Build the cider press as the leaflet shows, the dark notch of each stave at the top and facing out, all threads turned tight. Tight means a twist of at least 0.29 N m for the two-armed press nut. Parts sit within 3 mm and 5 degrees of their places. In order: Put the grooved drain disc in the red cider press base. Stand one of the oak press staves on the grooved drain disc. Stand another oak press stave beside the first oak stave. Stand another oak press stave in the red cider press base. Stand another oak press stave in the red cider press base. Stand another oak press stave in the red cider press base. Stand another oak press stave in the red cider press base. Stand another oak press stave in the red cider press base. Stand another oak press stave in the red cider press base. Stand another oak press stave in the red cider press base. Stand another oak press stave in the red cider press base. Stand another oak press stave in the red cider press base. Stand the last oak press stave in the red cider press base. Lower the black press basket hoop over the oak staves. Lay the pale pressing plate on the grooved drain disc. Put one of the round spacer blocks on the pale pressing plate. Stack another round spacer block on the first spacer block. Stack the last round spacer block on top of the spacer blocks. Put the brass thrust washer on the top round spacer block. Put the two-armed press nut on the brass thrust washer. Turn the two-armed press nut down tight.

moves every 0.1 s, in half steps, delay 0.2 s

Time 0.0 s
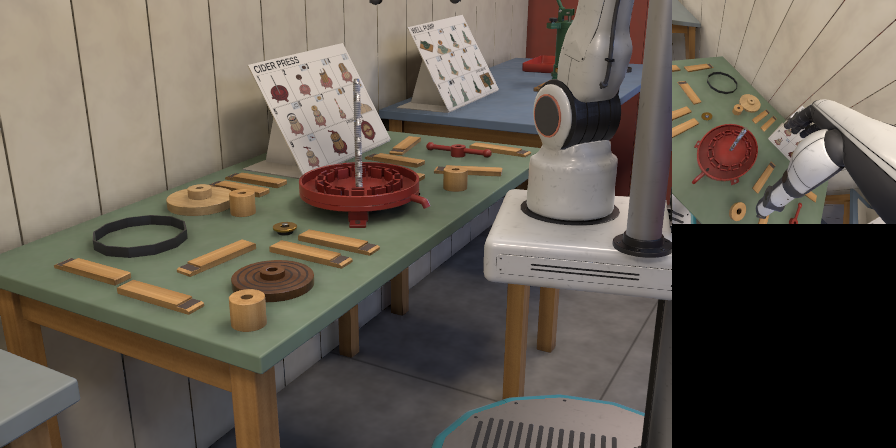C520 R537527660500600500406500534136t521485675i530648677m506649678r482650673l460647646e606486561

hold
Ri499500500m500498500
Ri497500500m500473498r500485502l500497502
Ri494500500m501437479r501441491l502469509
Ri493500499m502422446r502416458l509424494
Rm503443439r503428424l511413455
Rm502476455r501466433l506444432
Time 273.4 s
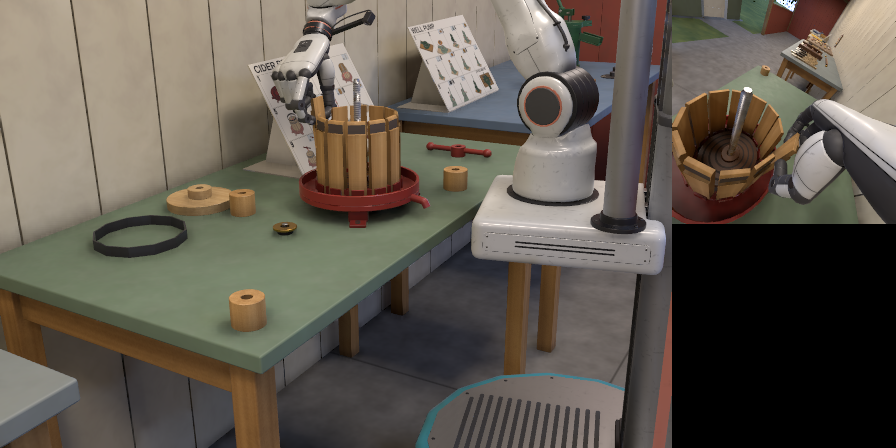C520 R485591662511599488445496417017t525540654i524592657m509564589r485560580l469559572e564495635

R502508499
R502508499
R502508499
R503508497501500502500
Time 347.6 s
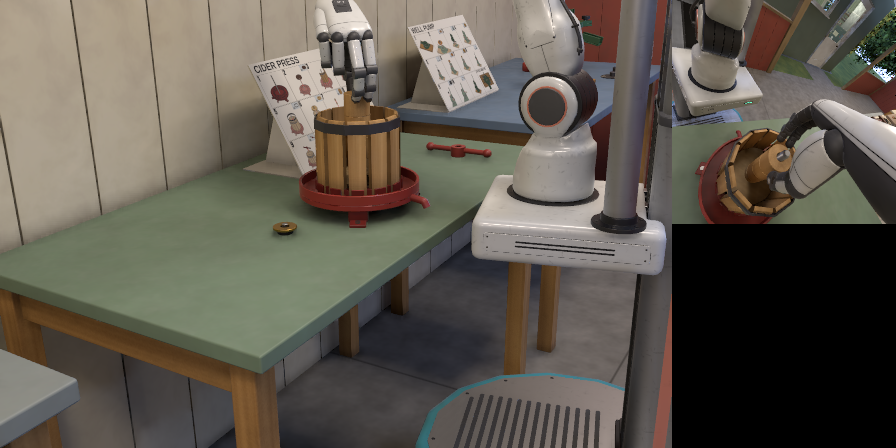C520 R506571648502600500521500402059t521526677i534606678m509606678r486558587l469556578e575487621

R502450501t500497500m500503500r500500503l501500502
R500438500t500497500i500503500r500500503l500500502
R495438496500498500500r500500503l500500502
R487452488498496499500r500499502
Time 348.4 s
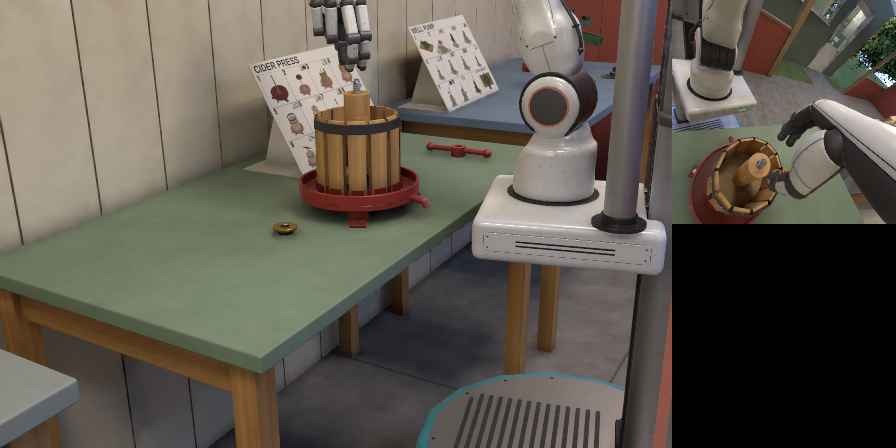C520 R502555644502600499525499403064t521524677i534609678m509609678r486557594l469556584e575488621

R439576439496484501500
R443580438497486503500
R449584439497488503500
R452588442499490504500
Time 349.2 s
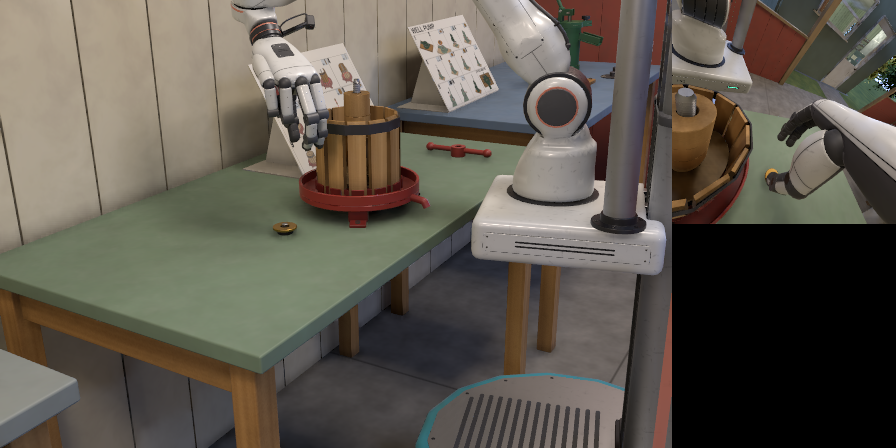C520 R477590619505600497544495410064t521524677i534609678m509609678r486557594l470555584e551498620

R473598463502496507500
R481594472502496507500
R490574483
R498550493
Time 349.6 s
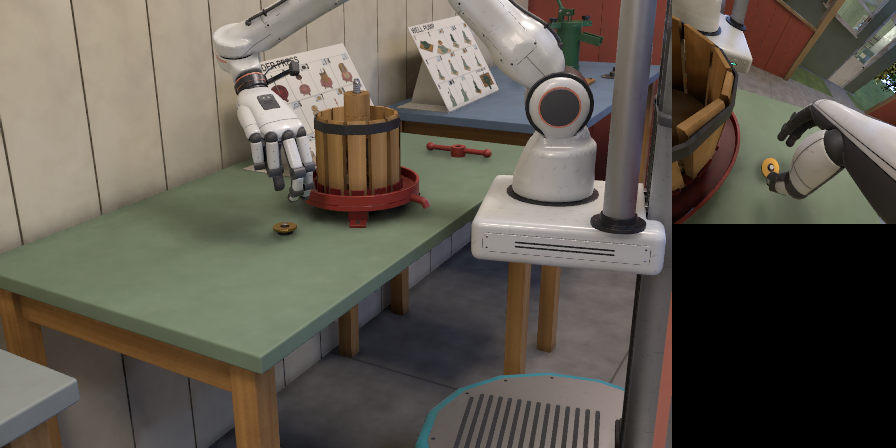C520 R470612611503600500547498412064t521524677i534609678m509609678r486557594l470555584e541505618

R502524501
R504506501499500504500
R502498501
hold
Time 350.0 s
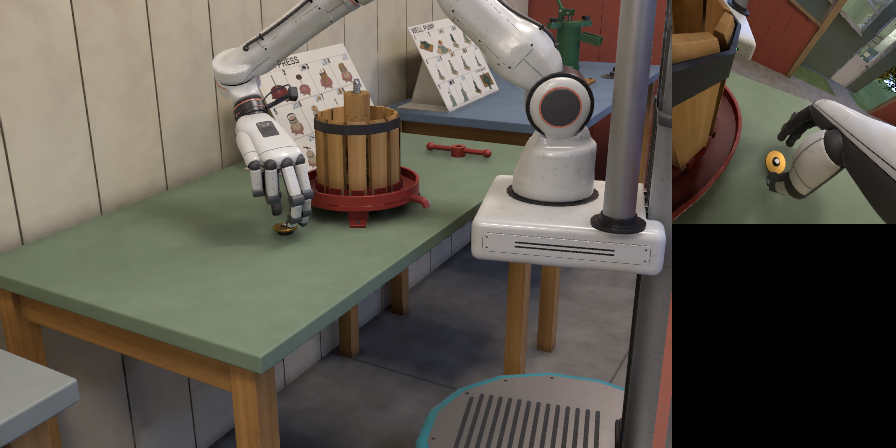C520 R469622609501600500548499412064t521524677i534609678m509609678r486557594l470555584e536509618

hold
hold
R498512499
R494526498
R496530499
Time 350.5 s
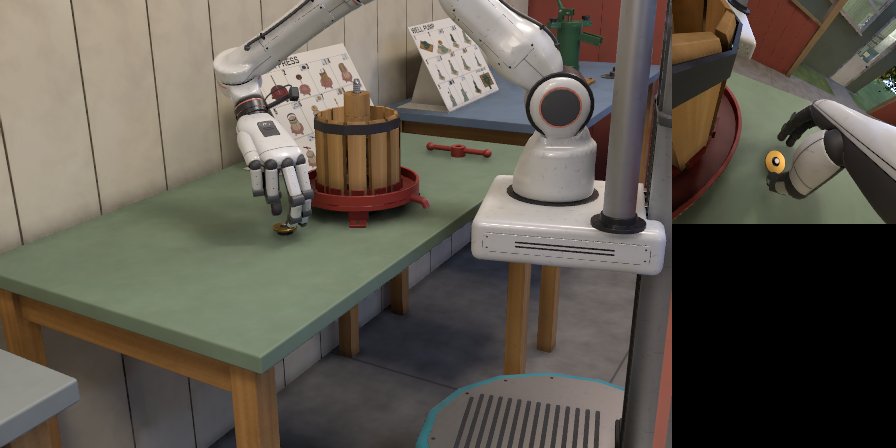C520 R469622609500600500548500412064t521524677i534609678m509609678r486557594l470555584e537509618

R500522500
R502512501
R502506501
Rt500506500i500494500m500494500
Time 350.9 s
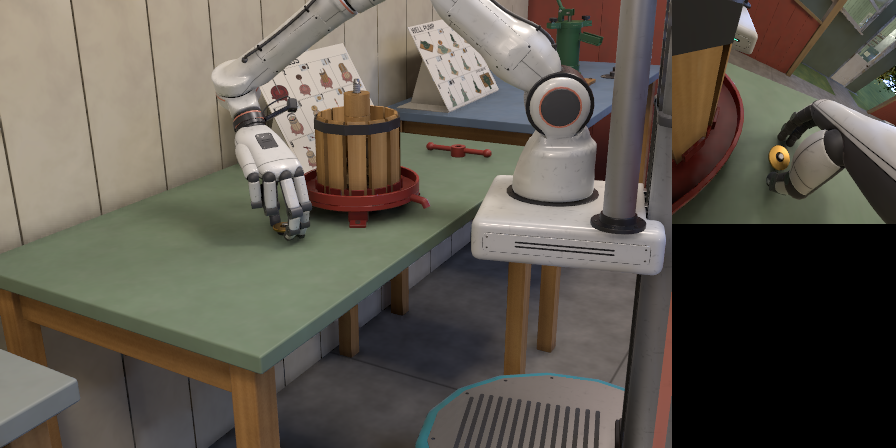C520 R468628609501600500548500412064t521524677i534609678m509609678r486557594l470555584e534512618

Rt500511500i500488500m500488500
Rt500512500i500487500m500488500
Rt500512500i500488500m500487500
Rt500512500i500494500m500494500
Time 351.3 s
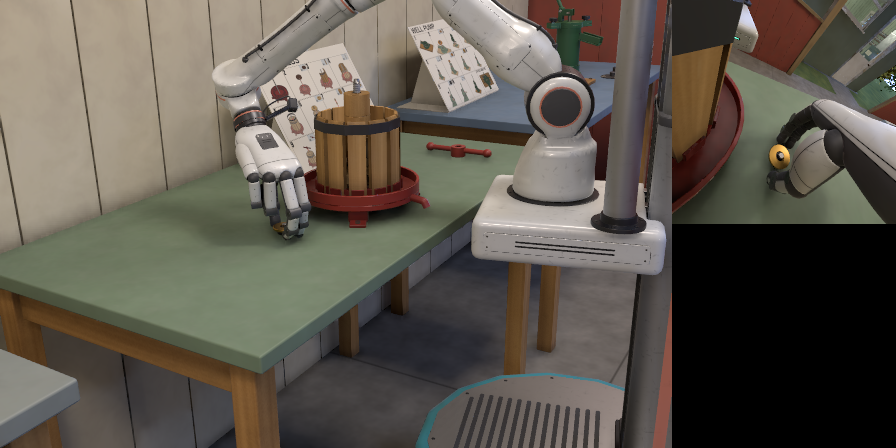C520 R467628609500600501548501412052t521527677i534601678m509601678r486557594l470555584e534511618

R505506497498498499500t500503500i500498500m500499500
Rt500505498i499498499m500500499r500500499l500500499
Rt500509497i499496498m500498498r500500496l501500496
hold
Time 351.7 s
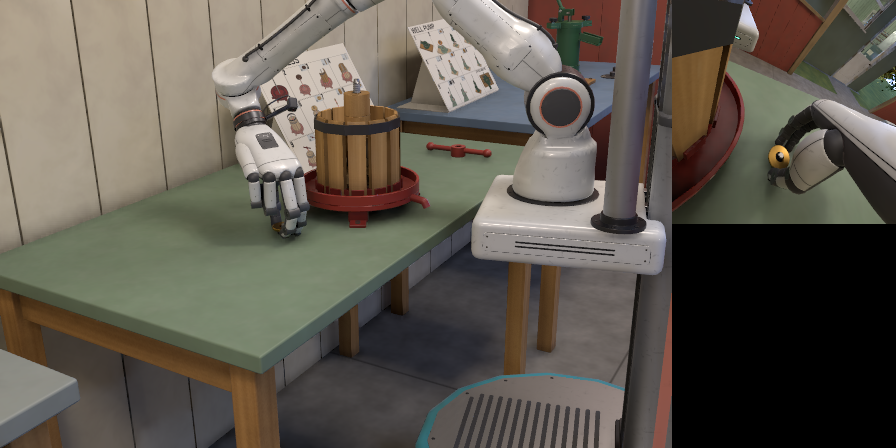C520 R467628609499600501548501412042t522531678i534594679m509594678r486557594l470555584e534511618

Rt501511498i500495499m500496499r500500496l501501496
Rr500500496l501501496
Rr500500496
Rr500501496l500501497
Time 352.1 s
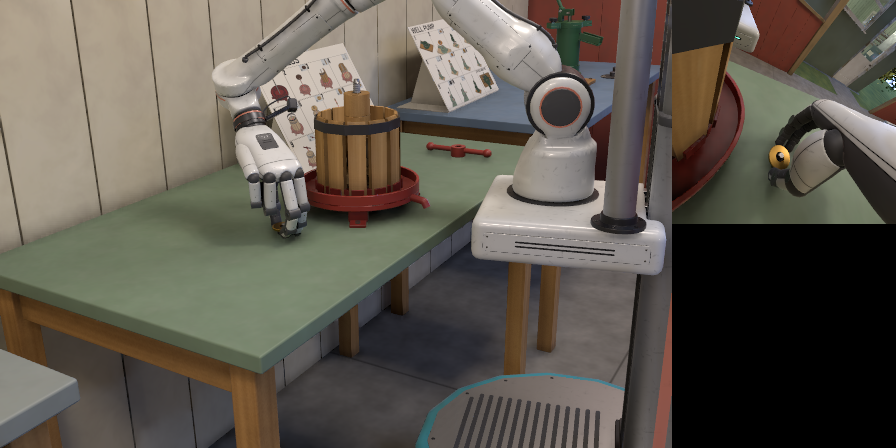C520 R467628609499600501548501413041t522531676i534594678m509593677r486557589l470556580e534511618

R504496499r500501496l500501497
R504478499
R504452501i499495499r500501496l500501497
R505428506498502499500t500509499i499496499m500498499
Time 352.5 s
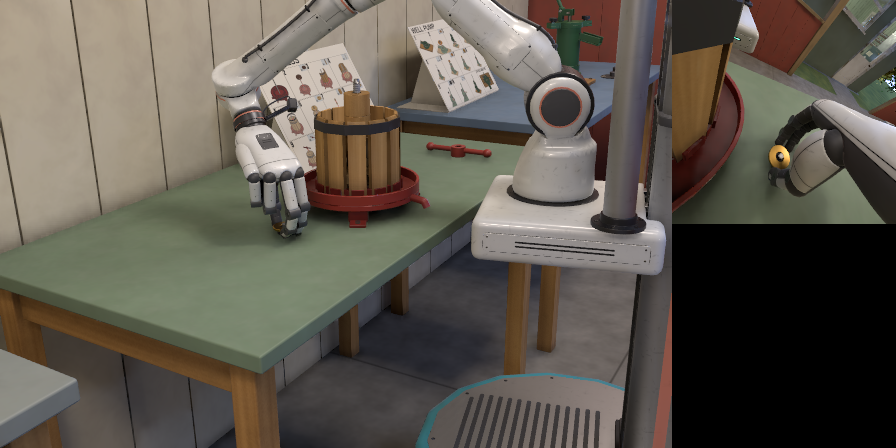C520 R468628609500600500548500413040t522532676i534594678m509593678r486558584l470557576e534511618

R512414516498504499500t500507499r499502498l500501498
R521402529497506497500t500508499r499502499
R531396538495508496500t501509499i499495499m499496499r499502499
R535398544493510496500t501510499r500502499
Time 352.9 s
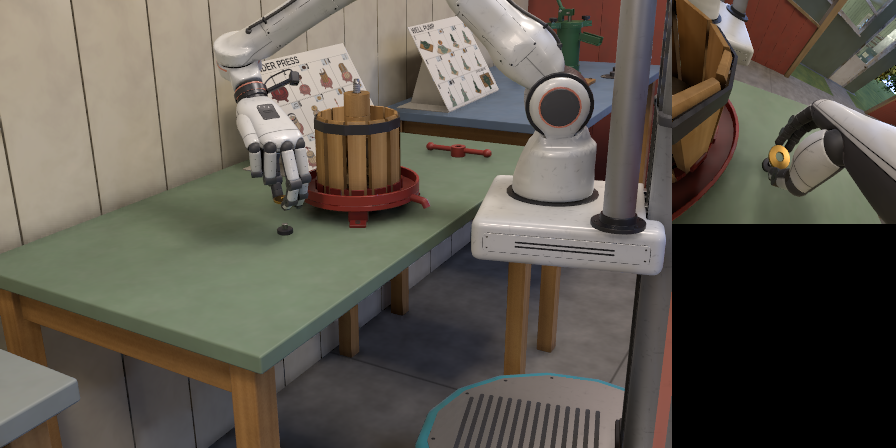C520 R469612611500600499547500412041t521532677i534594678m509594678r486559581l469559573e540506618

R540400547495510496500
R544402550496508499500r500501499l500501499
R548406551496508499500i499494499
R551410554499508498500
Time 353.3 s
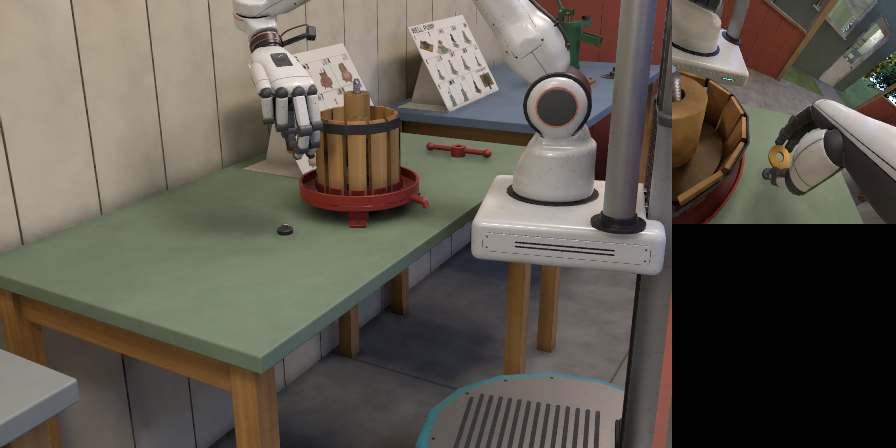C520 R477589620500600495541496409040t521532677i534595678m508594678r486561580l469559573e551498620

R554412557501510498500
R560418559502510499500
R567426563503510497500
R569436564505512497500
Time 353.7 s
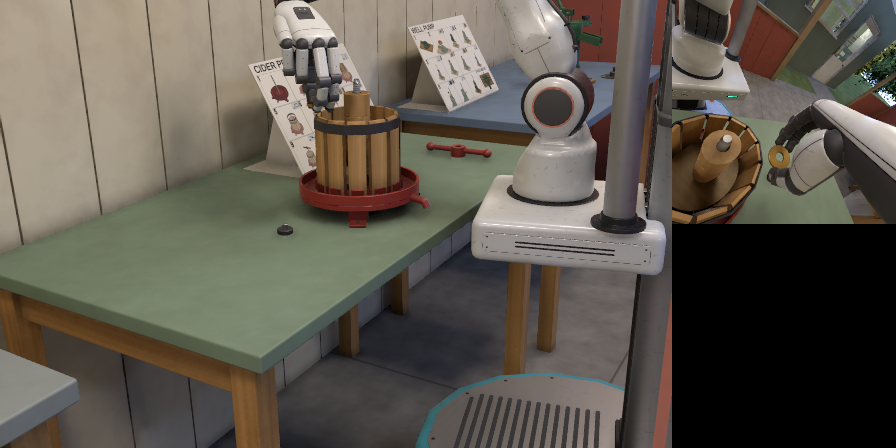C520 R488570631499600494534495406040t521532677i534594678m508594678r486561580l469560572e563492621

R564454560507510498500
R556474552507508496500
R541500537
R524522519503502497500
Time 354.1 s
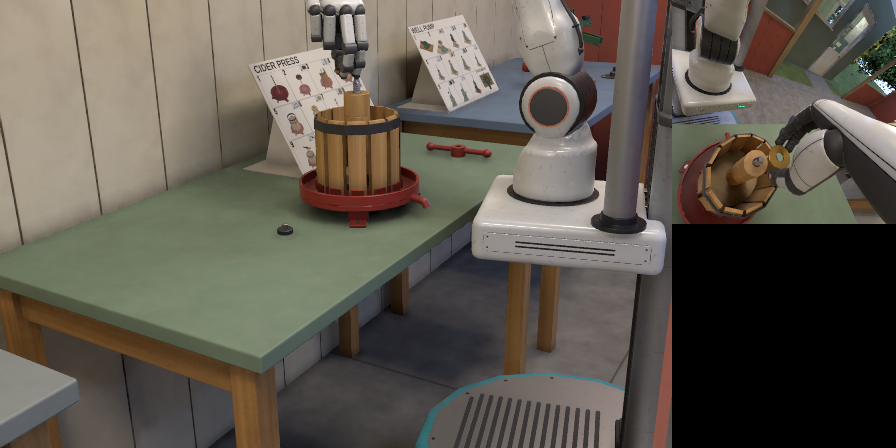C520 R501558643498600497528498404040t521532677i534594678m508594678r486561580l469560572e575488620

R510526509
R505514504
hold
hold
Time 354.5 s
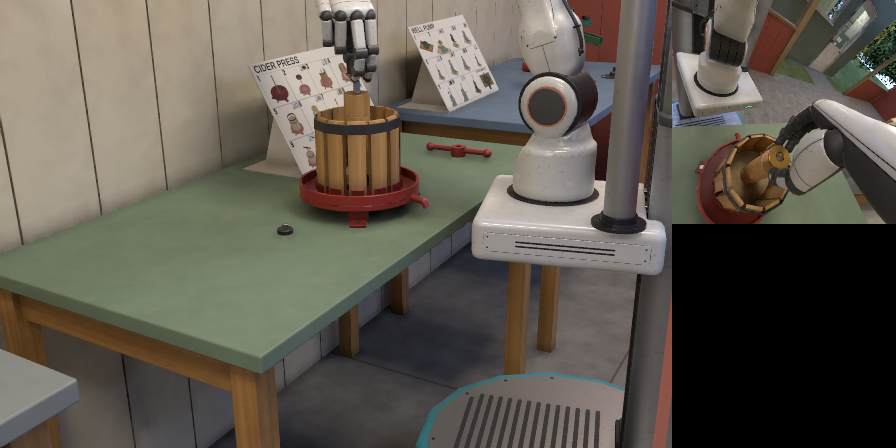C520 R507562648500600500525500403040t521532677i534594678m508594678r486561580l469560572e577487620

R501498498
R497498497501502498500t500509498
R495496494501502496500
R497500497
R501504498501500498500
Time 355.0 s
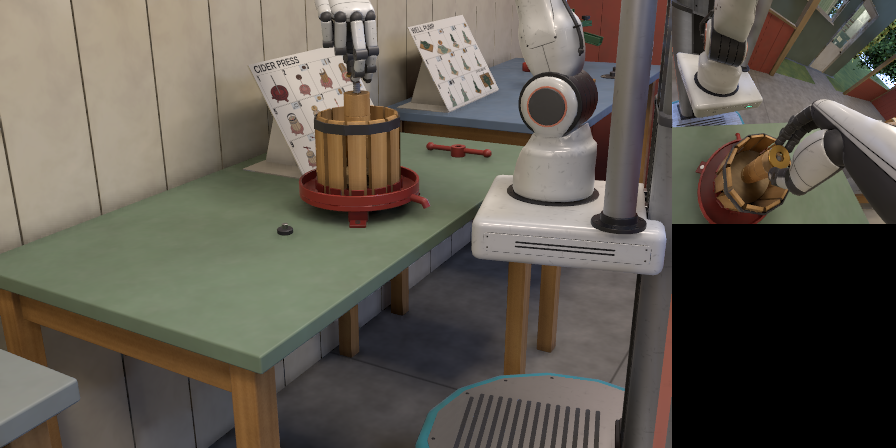C520 R506562648500600500525500403040t521532677i534594678m508594678r486561580l469560572e577487620

R502508501
R502508499
R502508499
R502508501
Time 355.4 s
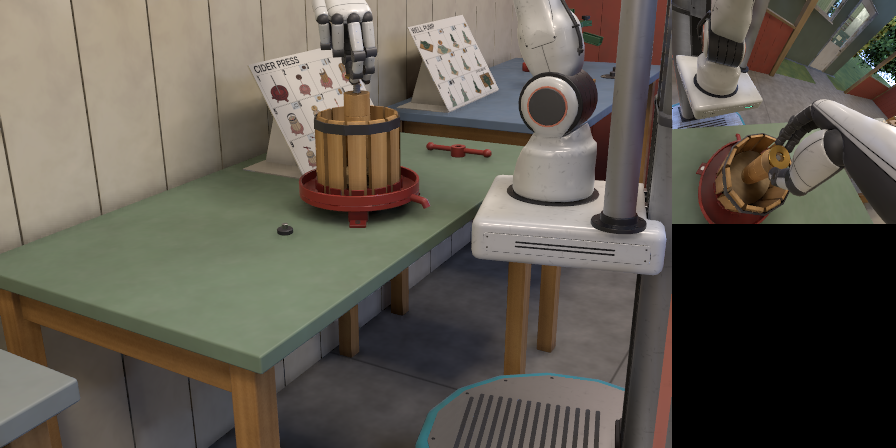C520 R506563648502600501524500403040t521532677i534594678m508594678r486561580l469560572e576487621

R502510501
R502510501
R502508499
R502508499
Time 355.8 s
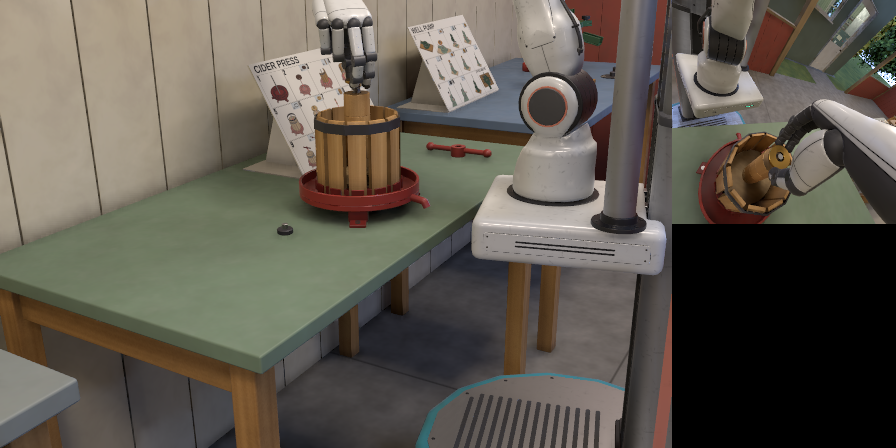C520 R506565648502600501524500403040t521532677i534594678m508594678r486561580l469560572e575487621

R502508499
R502508501
R502508501
R502498501
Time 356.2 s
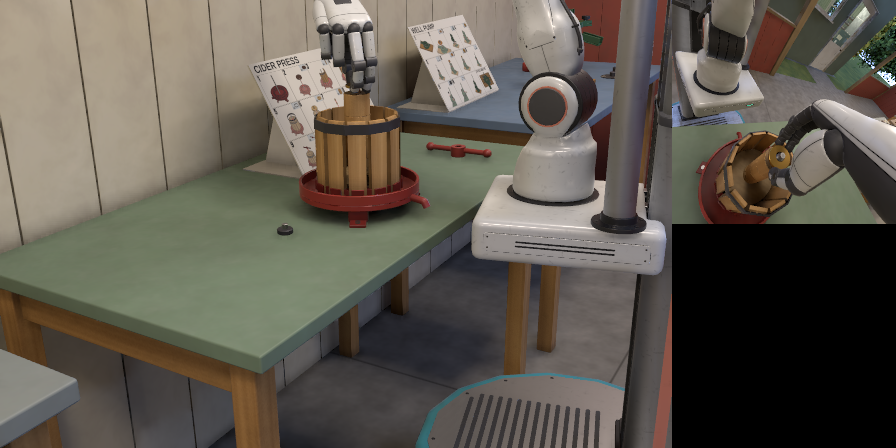C520 R506567648502600501524500403040t521532677i534594678m508594678r486561580l469560572e575488621

hold
hold
hold
hold
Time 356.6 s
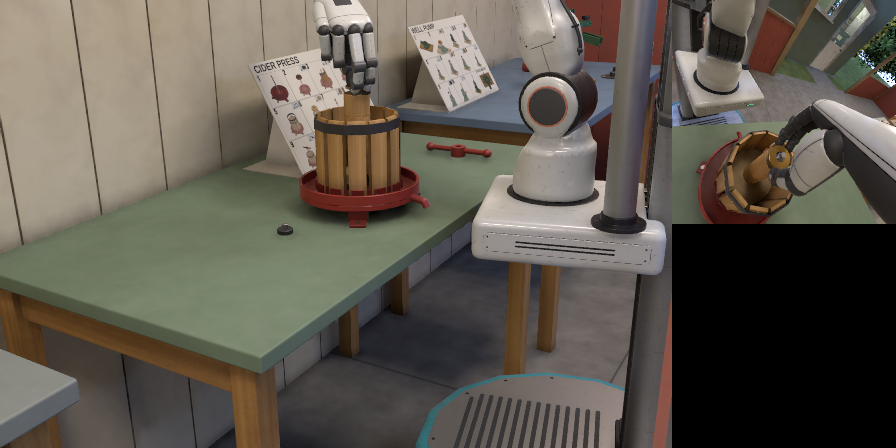C520 R506567648502600500524500403040t521532677i534594678m508593678r486561580l469560572e575488621

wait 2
Rt500504499i500497499m500498499
R500498500t500499500i500501500m500501500
R500496500
Rt500499500i500502500m500502500
R502496499t500498500i500502500m500502500
Rt500497500i500503500m500504500
Rt500495500i500509500m500509500r500500504l500499502
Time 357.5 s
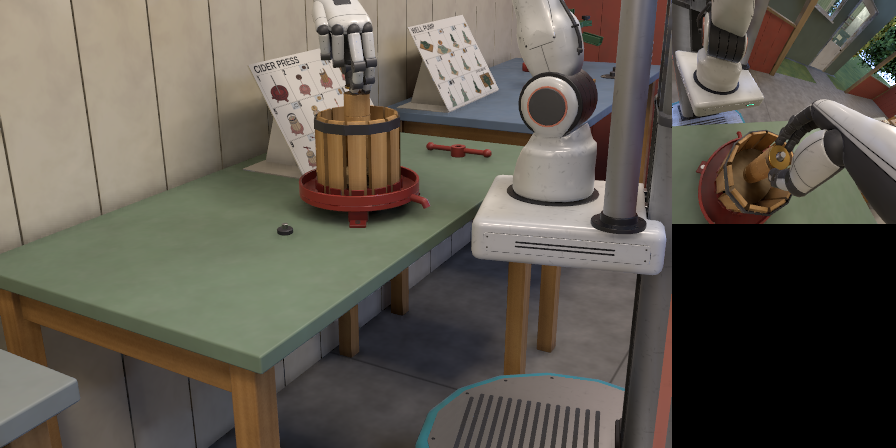C520 R506567648502600501524500403043t521530677i534595678m508595678r486561580l469560572e575488621

Rt501498500i500507500r500499506l501497507
Rt501501500r500498505l501498505
R502496501r500497508l501498508
R502482501r500499505l501499506
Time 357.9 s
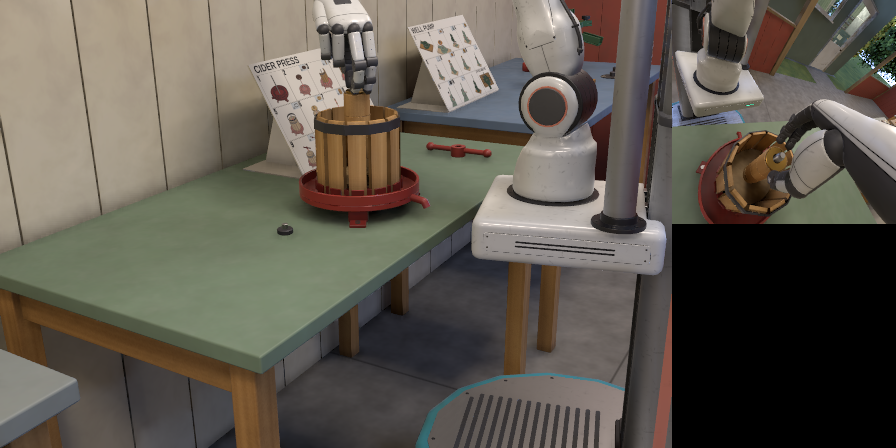C520 R506567648502600501524500403055t521526677i534603678m508603678r486561583l468558574e575488621

R504464501t500499500i500501500m500501500r500501505
R507446506500502500500t500499500r500500503
R510440515501504498500l501499502
R524462538500508494500
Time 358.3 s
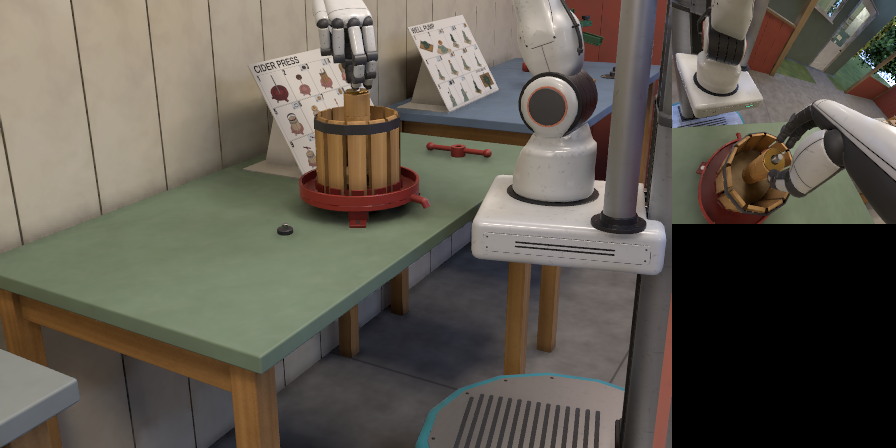C520 R506563648502600501525500403055t521528677i534604678m509604678r486559590l469556583e576487621

R540494564498514491500r500499502
R550522585499518489500
R558540596499522489500
R560550596497522489500
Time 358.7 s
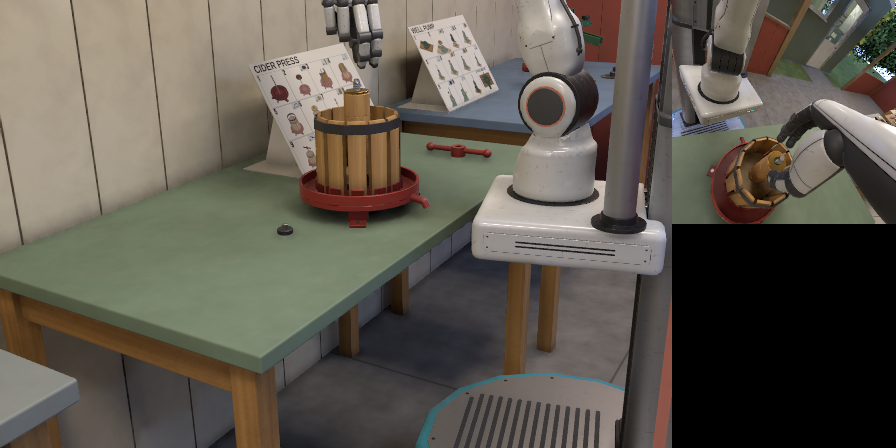C520 R511555655505600500518499402056t521528677i534605679m509605678r486558593l470555585e576488623

R562552595496522491500
R564556596498524493500
R565558594499524496500
R565560592501522496500
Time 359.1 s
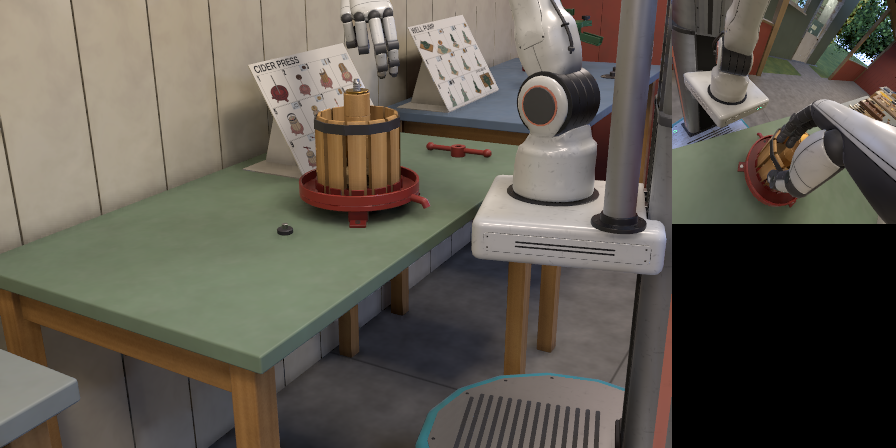C520 R524565676512599495502495400056t521528677i534605679m509605678r486557594l470555585e575491633

R566560590502522499500
R566558588502524501500
R570560589504524501500
R569560587505524504500
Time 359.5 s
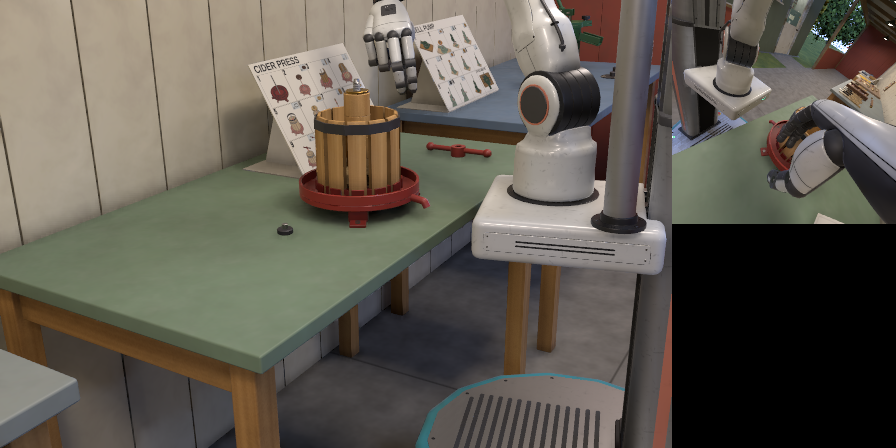C520 R538578695513599490484492402056t521528677i534605678m509605678r486557594l470555585e576496646

R568560582507524504500
R570564583509522505500
R568564580510522507500
R567566578512522508500
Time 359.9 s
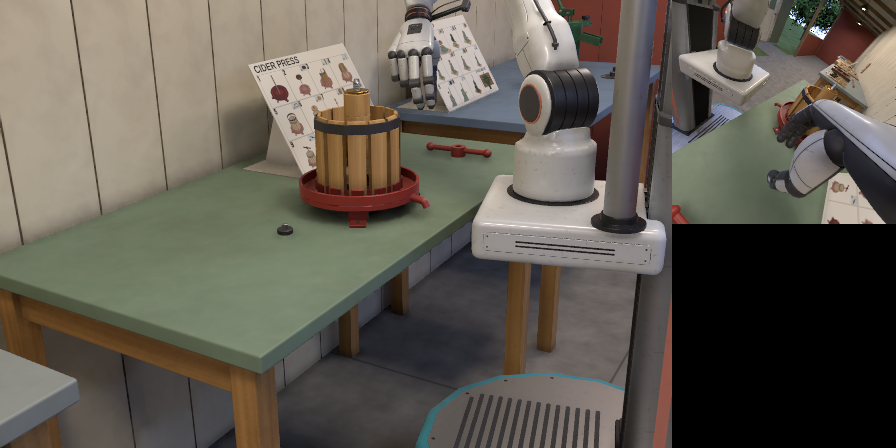C520 R553591714510599488465492407056t521528677i534605678m509605678r486557594l470555585e581503659

R566570575515520506500
R560576567515520506500
R550578556513518506500
R533568537512510503500
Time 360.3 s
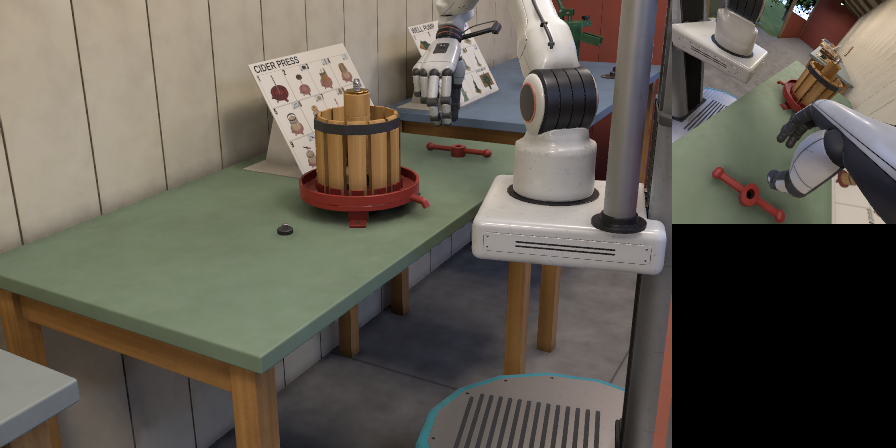C520 R567606731503600493451495413056t521528677i534605678m509605678r486557594l470555585e589512670

R514552517508504500500
R503526503
hold
hold
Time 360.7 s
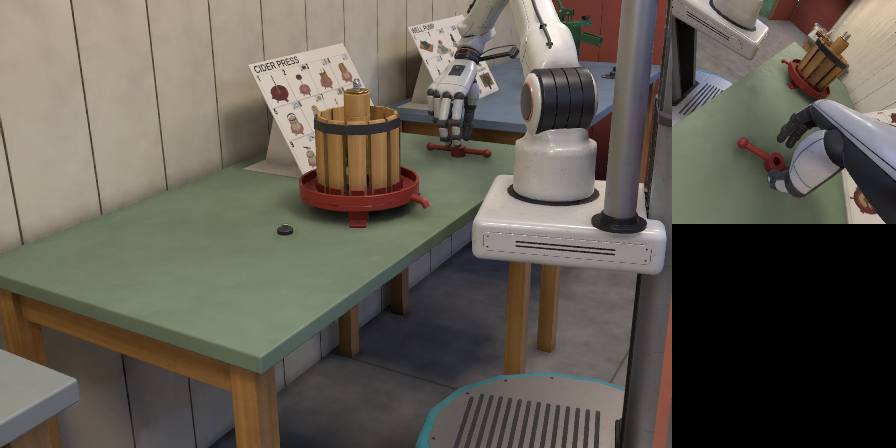C520 R574621740499600498443498418056t521528677i534605678m509605678r486557594l470555585e594518677

hold
hold
hold
R499498498
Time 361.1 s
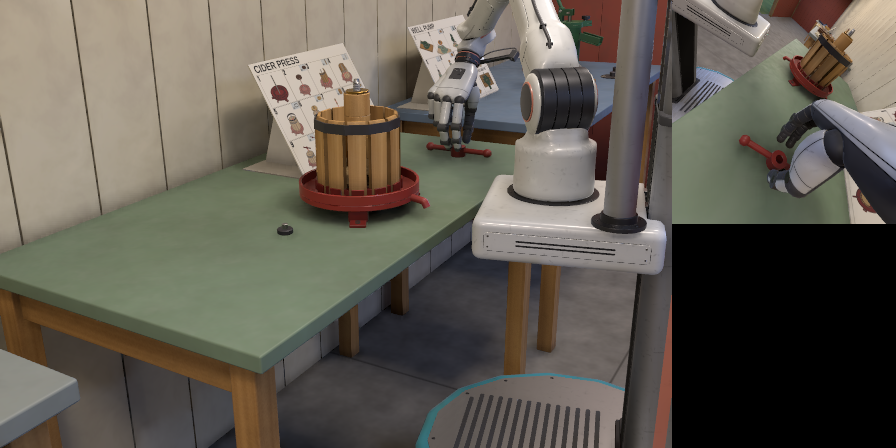C520 R575622740500600499443500418056t521528677i534605678m509605678r486557594l470555585e594518676

hold
R499500498
hold
hold
hold
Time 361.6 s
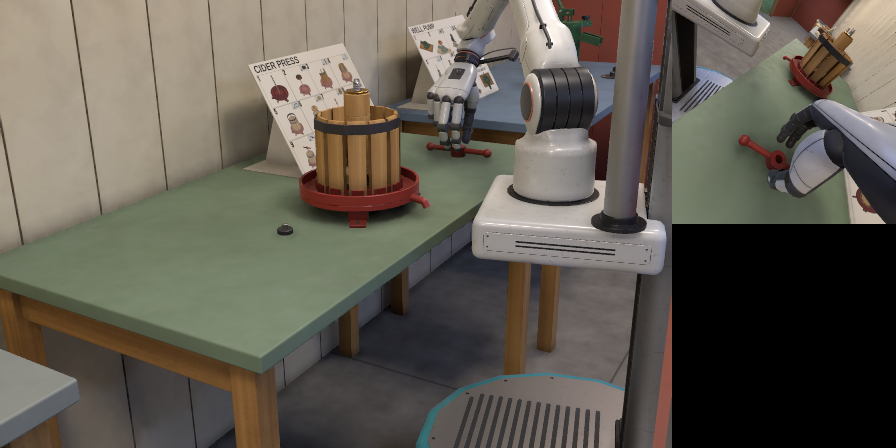C520 R574622740500600500443500418056t521528677i534605678m509605678r486557594l470555585e594518676

R498508501
R497518503502500501500
R498522501
R498518499
R499512498
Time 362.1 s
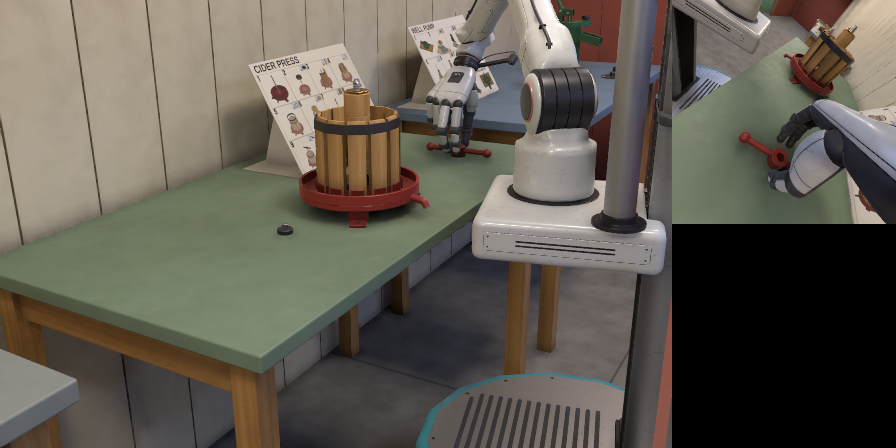C520 R574625741500600500443500418056t521528677i534605678m509605678r486557594l470555585e594519677

R501506498
R501502498
hold
hold
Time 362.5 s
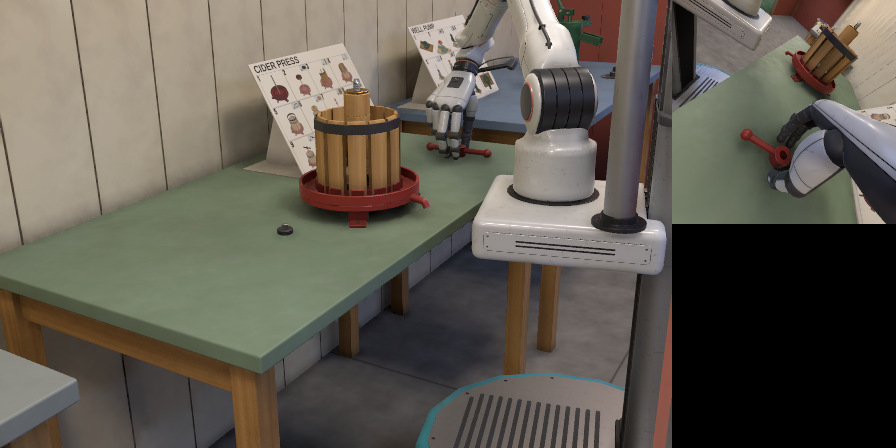C520 R574628741500600500443500418056t521528677i534605678m509605678r486557594l470555585e593520678

Rt500503500i500496500m500497500
Rt500509500i500490500m500492500
Rt500512500i500486500m500488500
Rt500512500i500486499m500488500
Rt500511500i500493499m500488500
